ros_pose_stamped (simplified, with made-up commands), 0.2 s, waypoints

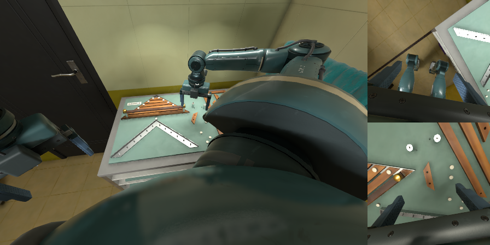R 328 -454 110, 0 -1 -100, -91 -41 1, 110. L 351 31 236, 0 0 -100, 0 -100 0, 110. Base. Head -51 48. Camera 79 -61 503, 42 -52 -75, -78 -63 0
right_pose: {position: {x: 0.3279, y: -0.4536, z: 0.1095}, orientation: {x: 0.841, y: -0.542, z: 0.003, w: 0.005}}
right_gripper: {position: 0.1100}
left_pose: {position: {x: 0.3510, y: 0.0312, z: 0.2364}, orientation: {x: -1.000, y: 0.000, z: 0.000, w: 0.000}}
left_gripper: {position: 0.1100}
base: {forward: 0.0000, left: 0.0000, turn_left: 0.000}
head: {pan: -0.891, tilt: 0.842}

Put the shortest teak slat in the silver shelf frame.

right_pose: {position: {x: 0.3271, y: -0.4542, z: 0.1055}, orientation: {x: 0.838, y: -0.545, z: 0.003, w: 0.005}}
right_gripper: {position: 0.0700}
base: {forward: 0.0001, left: -0.0001, turn_left: 0.000}
